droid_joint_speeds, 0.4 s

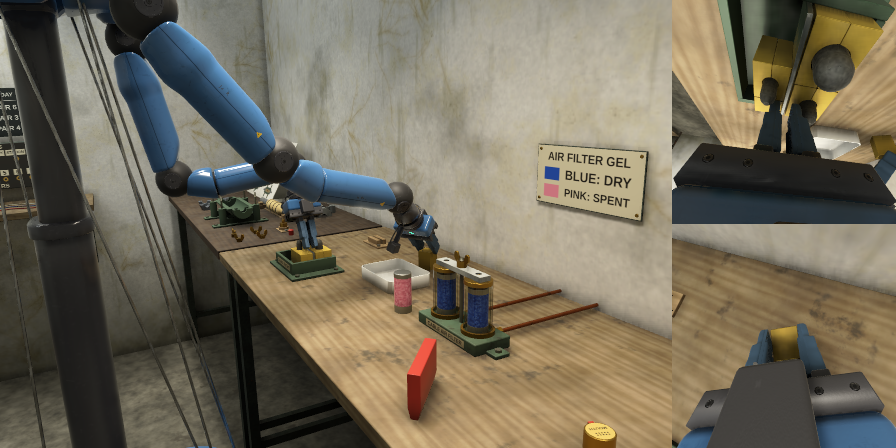R joints -3 32 43 30 -38 -44, 735 -112 59, 61 34 -72, 49 -87 0, 34. L joints -13 5 94 24 -93 -74, 456 33 77, 0 -42 -91, 100 0 0, 13. Torso joints 811. Base. Camera -24 -1248 451, 39 89 -23, 91 -41 -5

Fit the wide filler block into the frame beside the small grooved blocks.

[-0.01, -0.16, 0.57, -0.18, -0.41, 0.20, 1.00, -0.01, -0.01, 0.35, -0.06, -0.26, 0.18, 0.44, 0.000, 0.000, 0.000, 0.000]
